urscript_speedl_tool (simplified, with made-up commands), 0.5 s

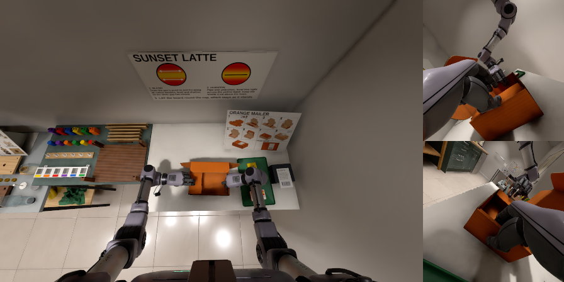R 103 937 77, -21 98 1, -97 -20 -9, 6, tips 16 35 124, 21 57 124, 5 57 123, -12 43 54, -28 41 51. L -121 885 81, 68 73 -1, -73 68 1, 20, tips 17 -34 122, 22 -69 125, 5 -68 125, -11 -41 66, -27 -38 60. Base. Camera 976, 0 93 36, 100 0 0

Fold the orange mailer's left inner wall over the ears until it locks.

right: speedl(in_tool([0.000, 0.000, 0.000, 0.00, 0.00, 0.00]), a=5)
right: rq_move(254)
right: set_thumb([0.000, 0.000, 0.000])
right: set_index([0.000, 0.000, 0.000])
right: set_middle([0.000, 0.000, 0.000])
right: set_ring([0.000, 0.000, 0.000])
right: set_little([0.000, 0.000, 0.000])
left: speedl(in_tool([-0.001, -0.016, 0.004, -0.66, 0.01, 0.02]), a=5)
left: rq_move(213)
left: set_thumb([0.008, -0.052, 0.000])
left: set_index([0.000, 0.011, 0.000])
left: set_middle([0.000, 0.010, 0.000])
left: set_ring([0.000, 0.000, 0.000])
left: set_little([0.000, 0.000, 0.000])
set_base([0.000, 0.000, 0.000])
